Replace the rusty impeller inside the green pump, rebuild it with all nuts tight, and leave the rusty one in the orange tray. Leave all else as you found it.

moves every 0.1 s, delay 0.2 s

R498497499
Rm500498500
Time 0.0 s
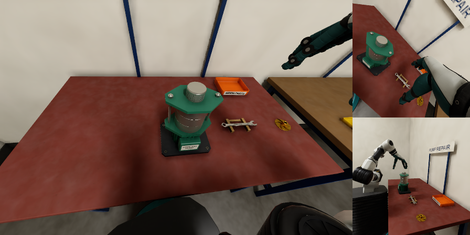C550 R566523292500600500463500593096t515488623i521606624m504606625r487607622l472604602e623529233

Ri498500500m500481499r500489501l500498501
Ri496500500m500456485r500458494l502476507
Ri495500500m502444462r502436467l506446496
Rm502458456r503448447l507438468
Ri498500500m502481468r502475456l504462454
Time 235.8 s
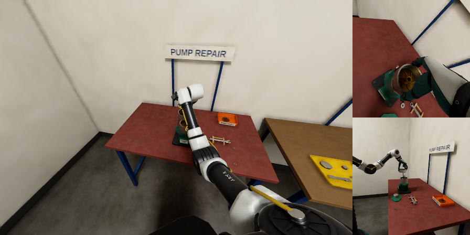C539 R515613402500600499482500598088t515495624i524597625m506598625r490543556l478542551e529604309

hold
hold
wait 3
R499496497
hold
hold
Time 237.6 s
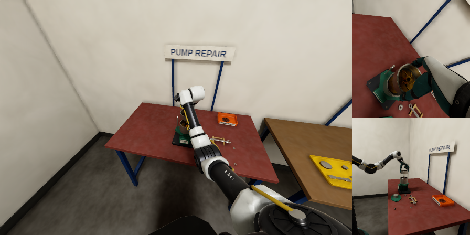C538 R516618404500600500483500598088t516494624i524597625m505598625r490543556l478542551e530605309

R499507498
R499506498t500549497
R499505498
R500505498
R499504497
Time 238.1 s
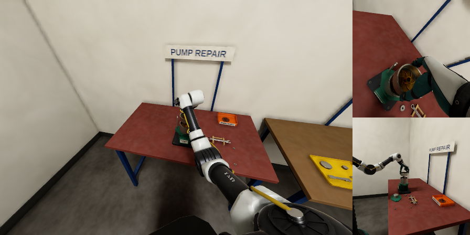C538 R516624404500600499483501598088t516494624i524597625m505598625r490543556l478542551e530607308

R499504496
R499504496
R499503497
R499502498
hold
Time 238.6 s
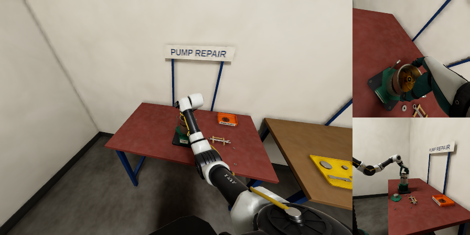C538 R516628404500600499483501598088t515494624i524597625m505598625r490543556l478542551e530609306

hold
Rt500548498m501471497
hold
R500496498
hold
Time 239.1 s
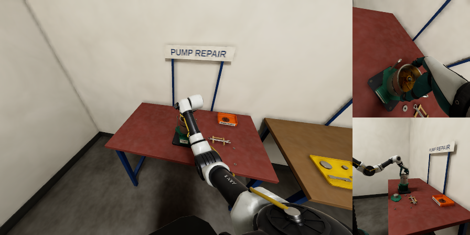C538 R516629404500600499483501598088t514494624i524597625m506598626r490543556l478542551e530609306

hold
hold
R500496498
Rt503548498
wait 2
R500497498
R499498498
R499500498
R499500499
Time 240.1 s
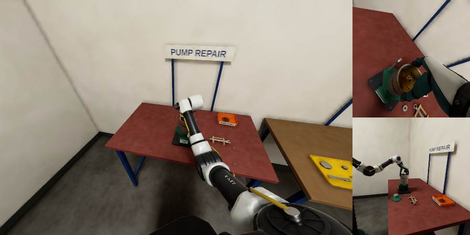C538 R517629404500600499483501598088t514494624i524597625m506598626r490543556l478542551e531609306

R500501498
R500501498t504548498i497468499
R500501498
hold
R499496499
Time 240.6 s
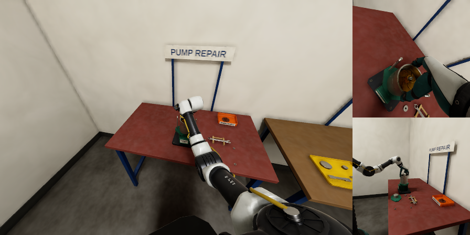C538 R517631404500600500483500598088t515494624i524597625m506598626r490543556l478542551e531610305

hold
hold
hold
hold
hold
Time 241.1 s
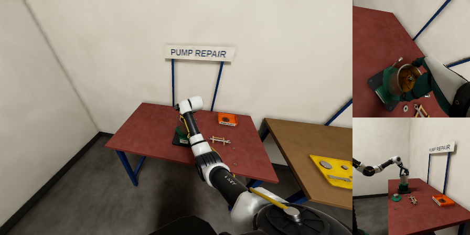C538 R516631404500600500483500598088t516494624i524597625m506597626r490543556l478542551e531610306

R499498498t501534501i497477501m500480498
Rt500510502i499493501m500494500
Rt500499500i500501500m500501500
R500498498t500497500i500503500m500503500
Rt500496499i500506500m500505500r500500501
Rt500497499i500506500m501508500r500499502l500499504
Rt500497499i500505499m501506500r500498506l500499503
Rt499499500r500499504l501498506
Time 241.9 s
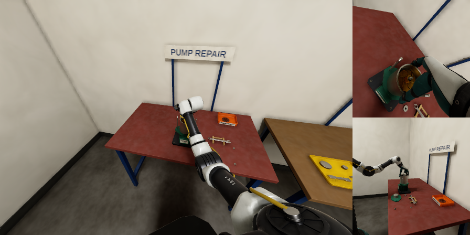C538 R517631404500600500483500598096t516488623i524604625m506603626r490542557l478541552e531610306

Rr500499506l501499504
Rr500499505l500500503
R499497498l500500502
R499491498
R499484499r500500501
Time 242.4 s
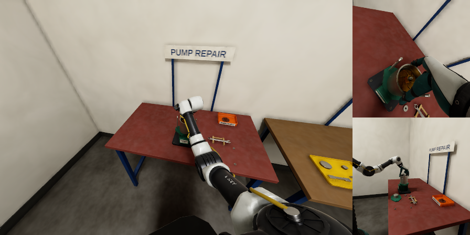C538 R517631404500600500483501598096t515487623i524606624m507607626r490540565l478540558e531610306

R500477499l500500501
R500474499
R499475499
R499479499
R499488498
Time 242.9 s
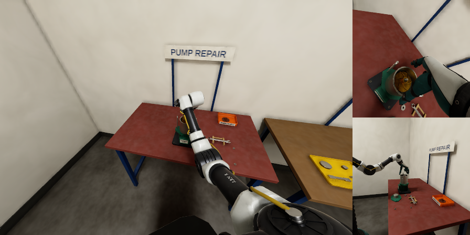C538 R517622404500600500483500598096t515487623i524606624m507607626r490540566l478539559e530606308

hold
R500498498
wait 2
Ri499500500m499498500
Ri497500500m498480498
Ri494500500m498451482
Ri493500499m500443459
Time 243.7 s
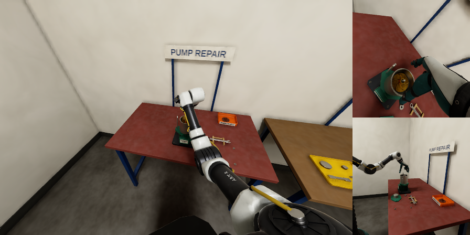C538 R517619404500600500483501598096t515487623i524606624m506605626r490540566l478539559e530605309

Ri494500499m501461453
Ri497500500m502484467
Rm501497487
Rm500499496
hold
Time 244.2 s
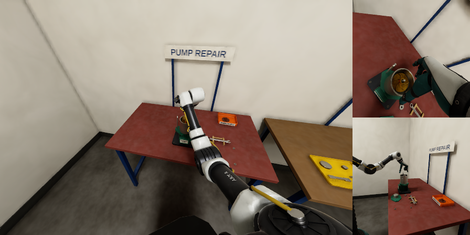C538 R517619404500600500483501598072t515488623i515606623m506544577r490540566l478539559e530605309

Rt500503501i500499500m500500499
R507495496t500516502i499489502
R519491492t500516501i499487501
R534488488500501500500i500485501
R545489485500502500500t500508499i500488500
R548498484t500513500i500488500
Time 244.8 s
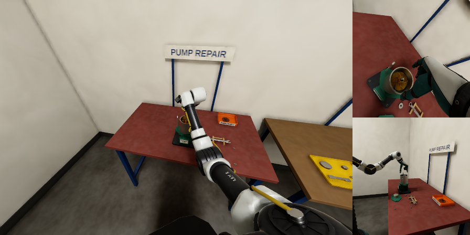C538 R521617402500600500483500598051t515502625i515594625m506544575r490540566l478539559e536607309

R547512485500502500500t500515500i500488500
R537529487500502501500t500513500i500488500
R526542490500502500500t501504500i501495500
R516549493500502500500t501518496i502480496m500500497r500501498l501500498
R511552495500503500500t500501500i500497500m500500499r500500501l501500500
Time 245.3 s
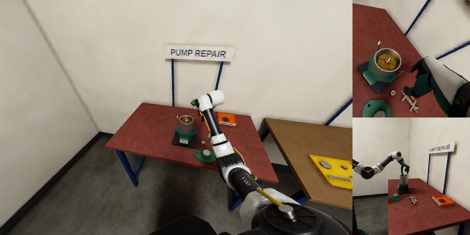C538 R542624396500600500486500599025t515519624i515575625m506544575r490540566l478539559e556613301

R509553496t500503499i500495499r500500501
R508555496500502500500t500494502i499507502m500500502
R508552496501502500500t500497501
R507547496501502500500
R506540496
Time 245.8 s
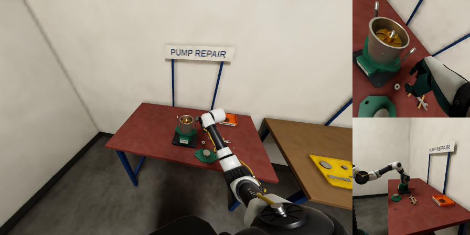C538 R548650395500600499490501599018t515523624i515569625m506544574r490540566l479539559e559619292

R504533497
R503525498501501500500
R502519498
R502510498
R500504498
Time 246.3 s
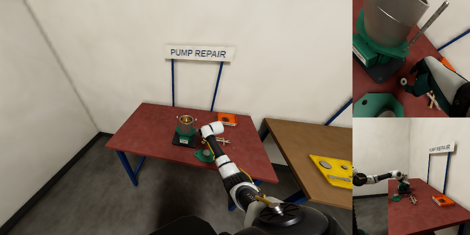C538 R550668394499600500492500600021t515522624i515571626m506544574r490540566l479539559e557622289

hold
hold
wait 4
R499498500
hold
hold
